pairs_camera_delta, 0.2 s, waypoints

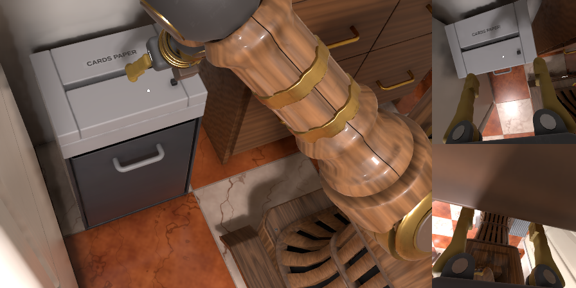R 231 -297 832, -12 49 86, 91 -30 30, 100. L -88 -137 859, -30 6 95, 90 -31 30, 100. Camera 1340, 12 -49 -86

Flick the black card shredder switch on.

done
